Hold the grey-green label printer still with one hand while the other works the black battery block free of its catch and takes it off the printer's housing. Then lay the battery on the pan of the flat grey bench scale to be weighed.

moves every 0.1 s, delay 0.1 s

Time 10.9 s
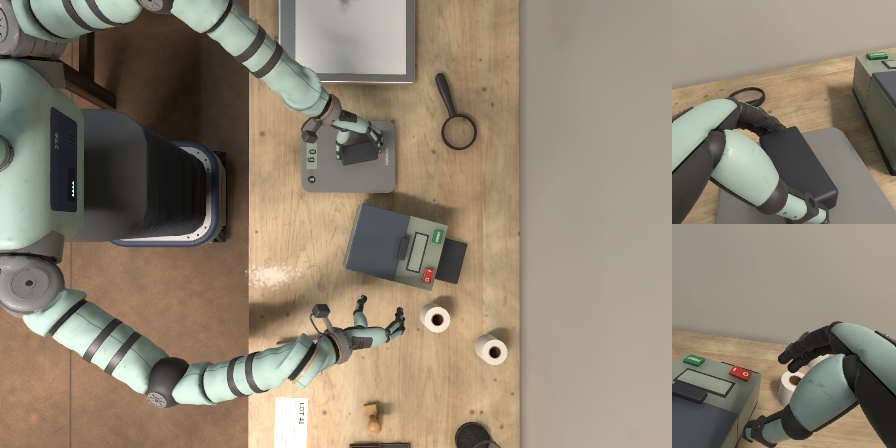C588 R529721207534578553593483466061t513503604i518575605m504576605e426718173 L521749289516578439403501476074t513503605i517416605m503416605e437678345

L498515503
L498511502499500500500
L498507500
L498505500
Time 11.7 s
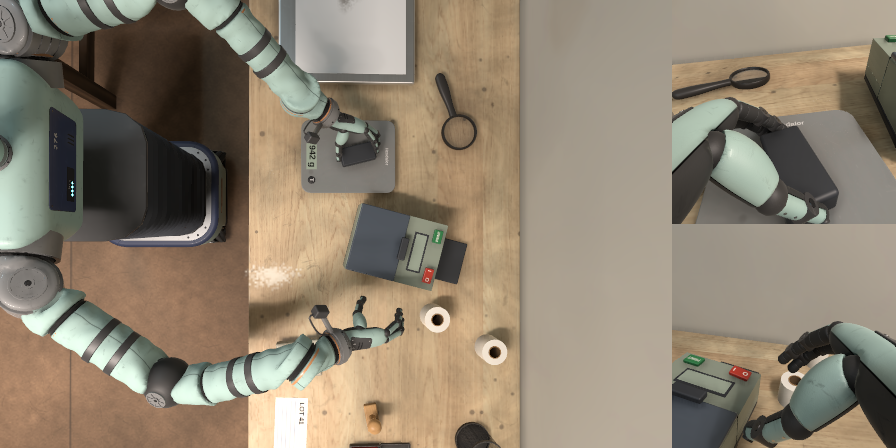C588 R529721207533578553593483466061t513503604i518575605m504576605e426718173 L520756290517576438403500474074t513503605i518416605m504416605e439685349

hold
hold
hold
hold
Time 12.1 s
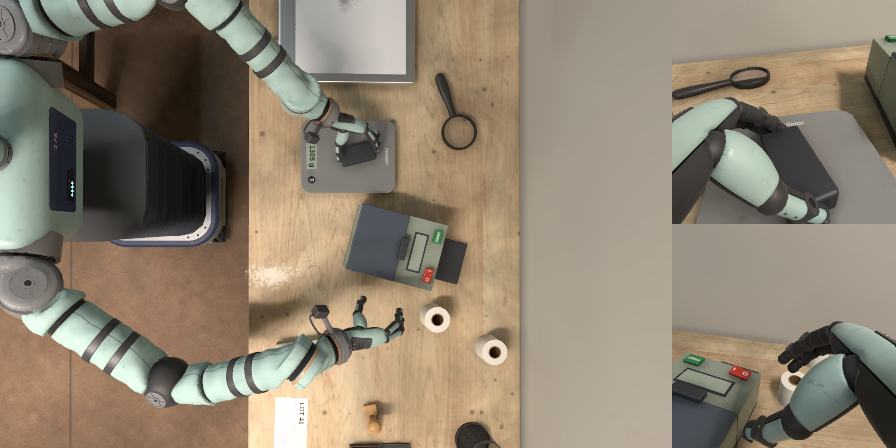C588 R529721207533578553593483466061t513503604i518575605m504576605e426718173 L521756290517576438403500474074t513503605i519417605m504416605e439685349

R501498501
hold
hold
hold
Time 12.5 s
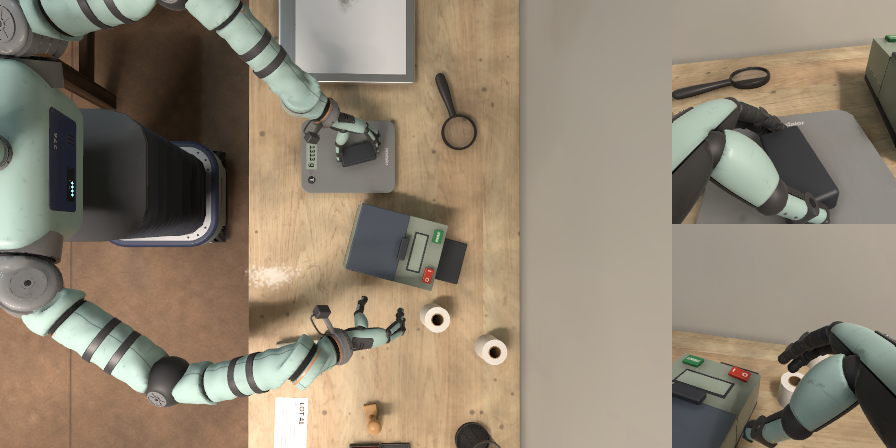C588 R530721207533578553593483466061t513503604i518575605m504576605e426718174 L521756290517576438403500474074t513503605i519417605m504416605e439685349

L499499501
hold
Lt503455494m499518499
hold
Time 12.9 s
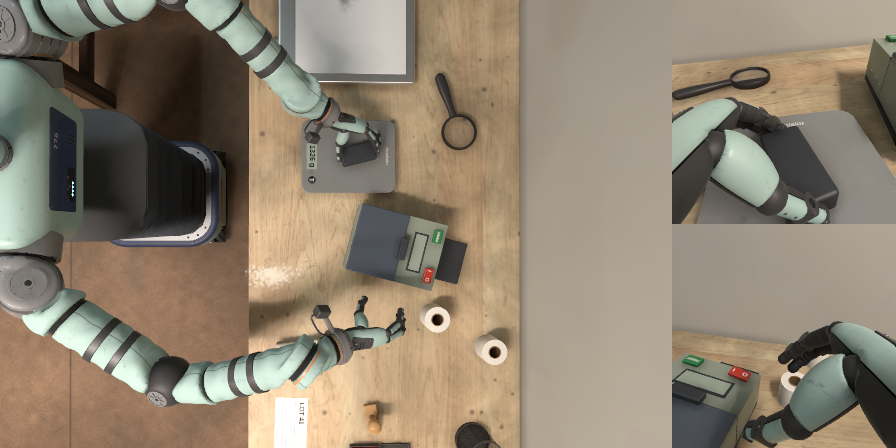C588 R530721207533578553593483466061t513503604i518575605m504576605e426718174 L521756290517577438403500474074t513503605i518417605m504416605e439685348

L498498501
hold
hold
hold
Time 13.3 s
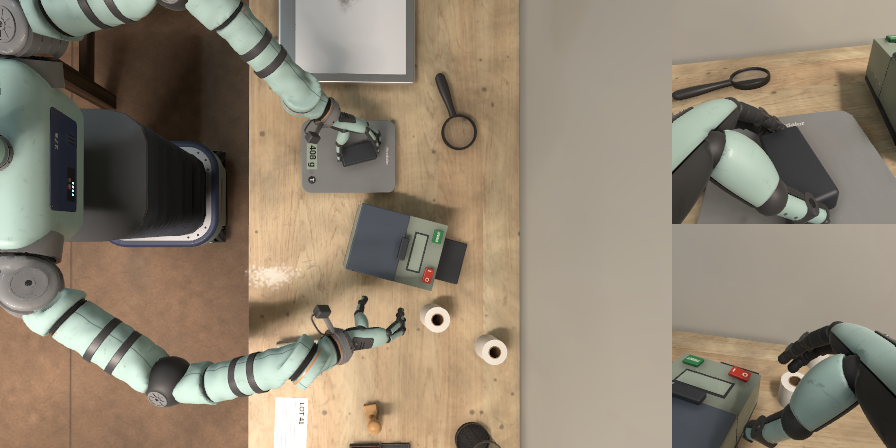C588 R530721207533578553593483466061t513503604i518575605m504576605e426718174 L521756290517577438403500474074t513503604i518417605m503416605e438685348

L498499501t502462497i499529500m500516499
Lt501484501i500512502m500507500
Lt500501500i500499500m500499500
hold
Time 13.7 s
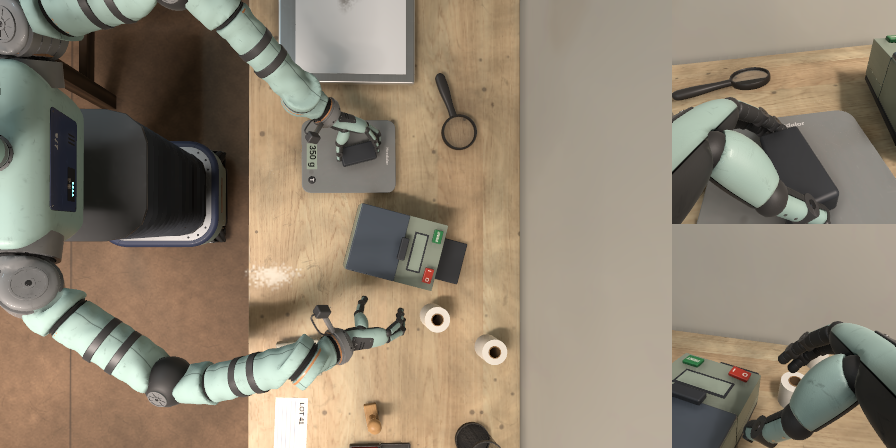C588 R530721207533578553593483466061t513503604i518575605m504576605e426718174 L521756290517577438403500474077t513505604i518416605m503416605e438685348

Lt500501500i500498500m500498500
Lt500501500i500498500m500498500
Lt500503500i500496500m500495500
Lt500509497i500492496m500491497
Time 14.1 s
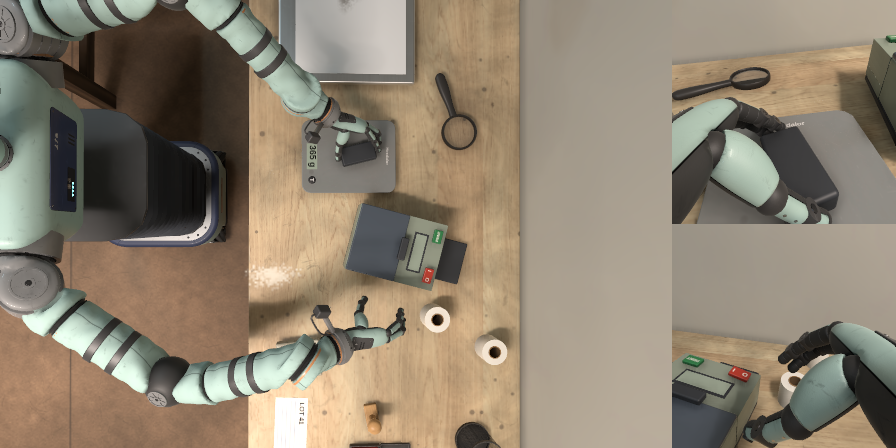C588 R530721207533578553593483466061t513503604i518575605m504576605e426718174 L521756290517577438403500474081t513508604i518412605m503412605e438685348

Li500494497m500493498
Lm500496498
Lt500502499i500497498
hold
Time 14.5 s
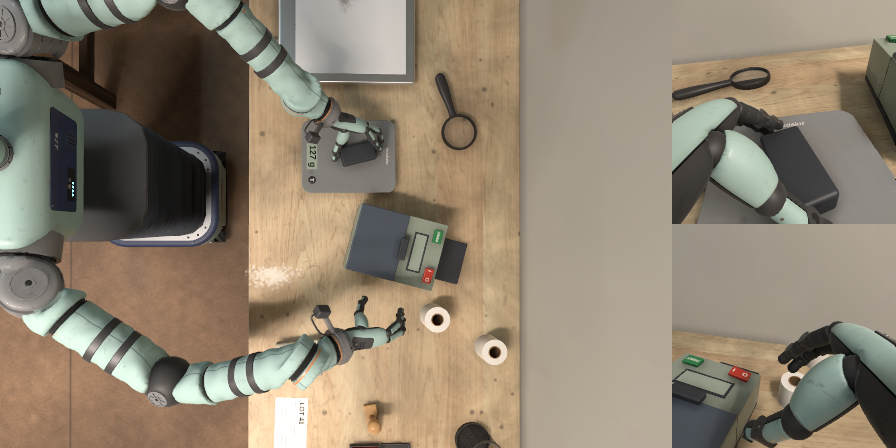C588 R530721207533578553593483466061t513503604i518575605m504576605e426718174 L521756290517577438403500474081t513515601i518409604m503406603e438685348

Li500497498
Li500497498
hold
Le502506501
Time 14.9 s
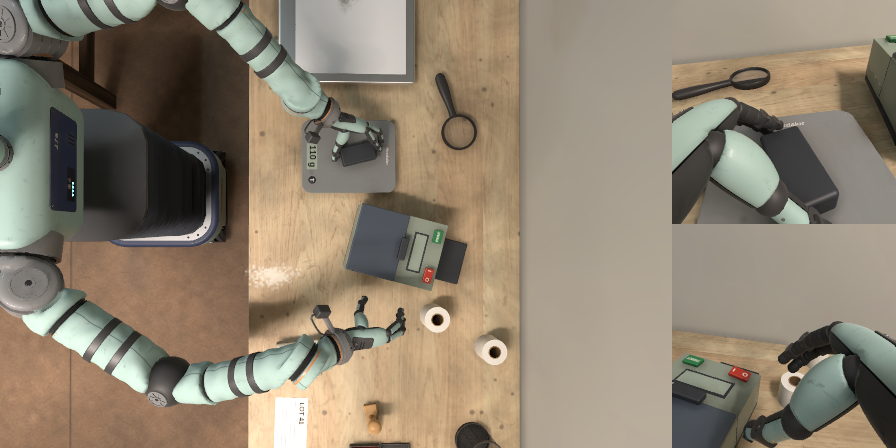C588 R530721207533578553593483466061t513503604i518575605m504576605e426718174 L521756290517577438403500474081t513515601i518410604m503406603e438685348

Le503513508
L498499501e502517513
R498498501 Li500497498e502520514
Li500497498e502522513
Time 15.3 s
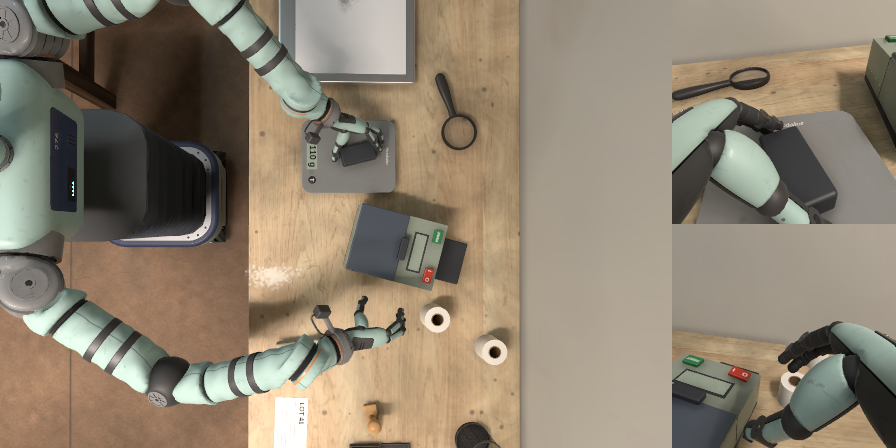C588 R530721207533578553593483466061t513503604i518575605m504576605e426718173 L521756290517577438403500474081t513515601i518410604m503406603e439691354

L497496502t500504498i500492496m500497498e500517512
L496488504i500491495m500496497e499504508
L496479506m500497498
L496470510m500498499
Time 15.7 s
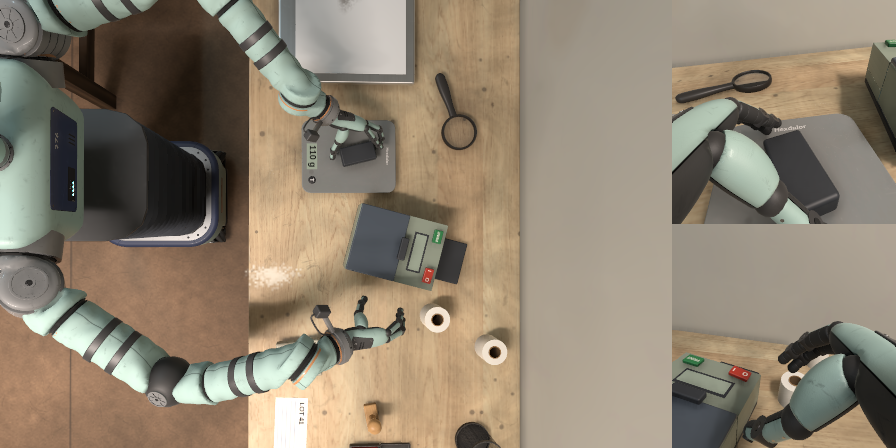C588 R530721207533578553593483466061t513503604i518575605m504576605e426718173 L520751291517577438403500474081t513519599i517405602m503402600e438692359

L494464512
L494462514
L494466515
L495473512
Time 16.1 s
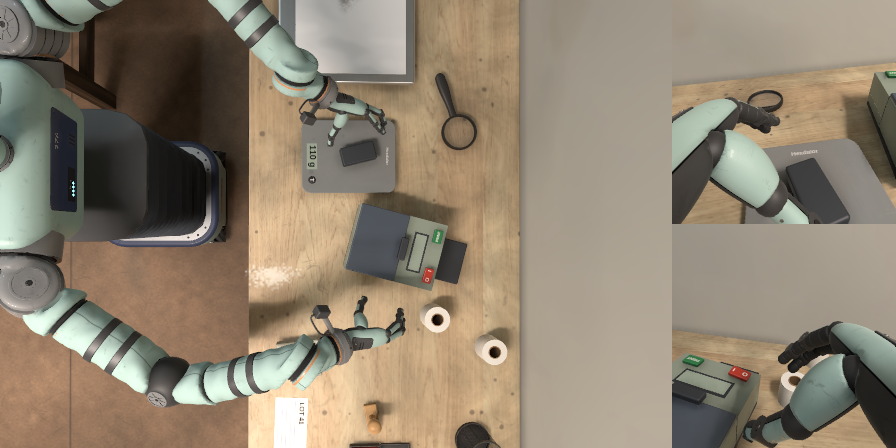C588 R530721207533578553593483466061t513503604i518575605m504576605e426718173 L518736297517577438403500474081t513519599i517404601m503402600e433682364

L497482508
L498491504
hold
L498499500
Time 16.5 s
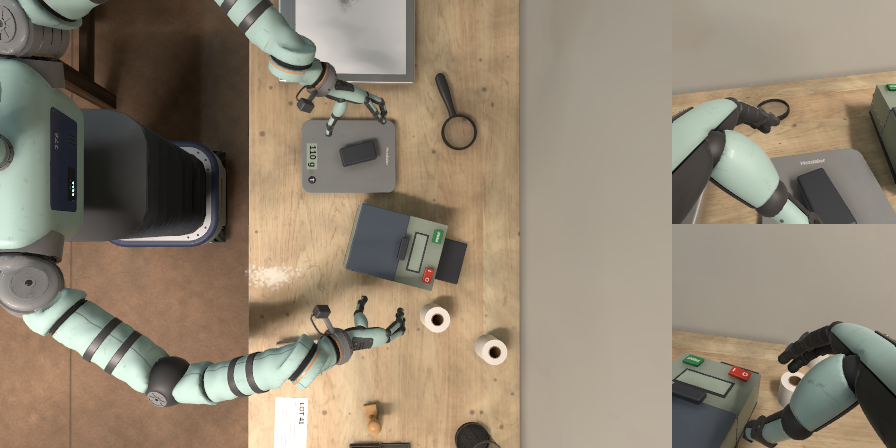C588 R530721207533578553593483466061t513503604i518575605m504576605e426718173 L518731299517577438403500474081t513519599i517404601m503402600e431680366

hold
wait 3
L499499500
hold
hold
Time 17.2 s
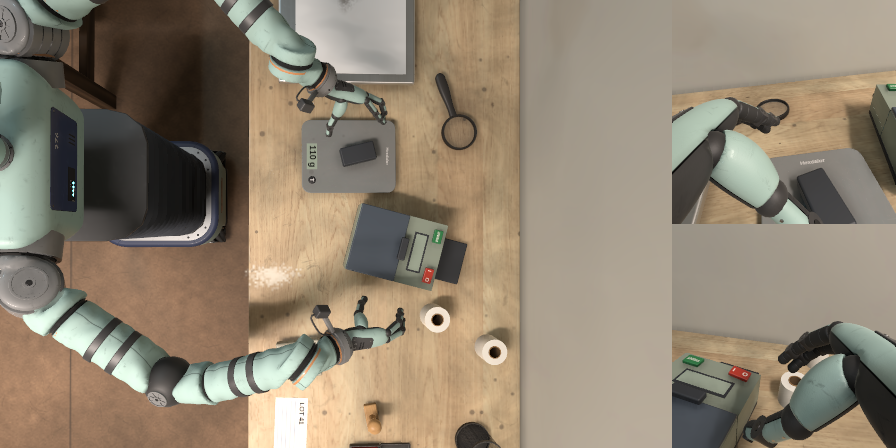C588 R530721207533578553593483466061t513503604i518575605m504576605e426718173 L518731299517577438403500474081t513519599i517404601m503402600e431680366

hold
hold
hold
hold
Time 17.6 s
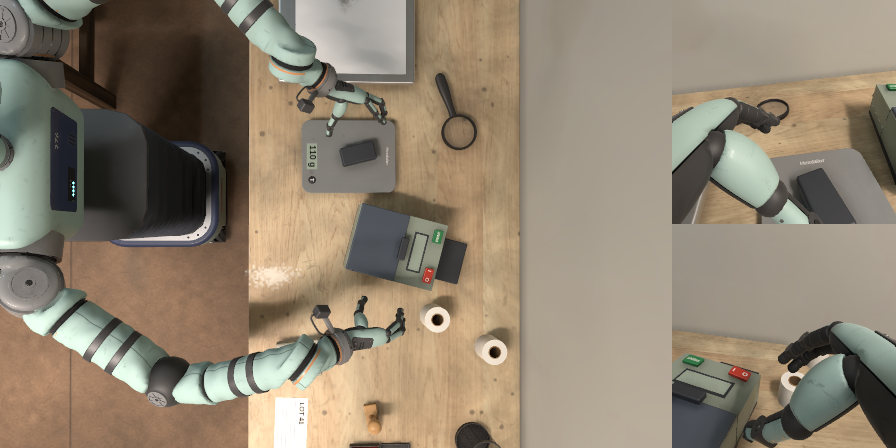C588 R530721207533578553593483466061t513503604i518575605m504576605e426718173 L518731299517577438403500474081t513519599i517404601m503402600e431680366

hold
hold
hold
hold
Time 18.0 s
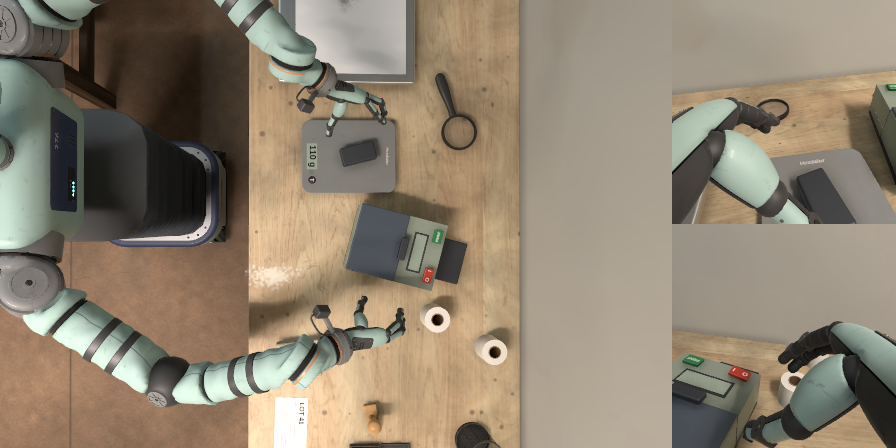C588 R530721207533578553593483466061t513503604i518575605m504576605e426718173 L518731299517577438403500474081t513519599i517404601m503402600e431680366

done
